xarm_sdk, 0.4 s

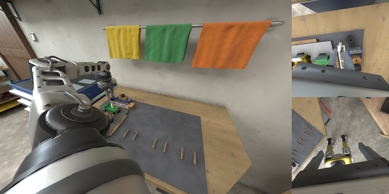R 280 -100 282, 0 0 -100, 0 -100 0, 110. L 211 706 63, 0 0 -100, 97 24 0, 21. Base. Head 56 32. Camera 90 74 431, 47 70 -54, 83 -56 0
right.set_servo_cartesian([280.4, -100.5, 281.6, 180.0, 0.0, 0.0])
right.set_gripper_position(850)
left.set_servo_cartesian([210.5, 705.7, 63.2, 179.9, 0.1, 103.7])
left.set_gripper_position(162)
base.move(0.0, 0.0, 0.0)
head.move(56.0, 32.4)

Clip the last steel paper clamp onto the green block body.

right.set_servo_cartesian([280.3, -100.6, 281.7, 180.0, 0.0, 0.0])
left.set_servo_cartesian([210.4, 706.3, 60.5, 179.9, 0.1, 103.7])
